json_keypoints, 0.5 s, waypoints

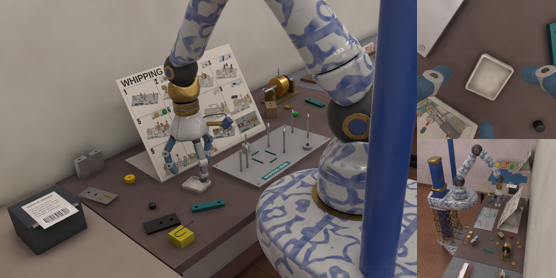R 440 73 52, -1 -1 -100, -17 98 0, 82, tips 0 -49 147, 42 24 147, -42 24 147. Base. Camera -268 647 581, 67 -59 -45, -69 -71 -9
{"arm": {"points": [441.2, 73.9, 172.4, 448.6, 23.0, 52.6, 430.9, 123.4, 52.2], "thumb": [0.0, -49.4, 147.0], "index": [42.2, 24.4, 146.9], "middle": [-42.3, 24.4, 146.9]}, "base": [0.0, 0.0, 0.000]}

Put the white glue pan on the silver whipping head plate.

{"arm": {"points": [444.6, 77.6, 166.4, 452.8, 27.0, 46.4, 435.1, 127.9, 46.4], "thumb": [0.0, -49.2, 147.0], "index": [42.6, 24.5, 147.0], "middle": [-42.6, 24.4, 147.0]}, "base": [0.1, 0.6, -0.001]}
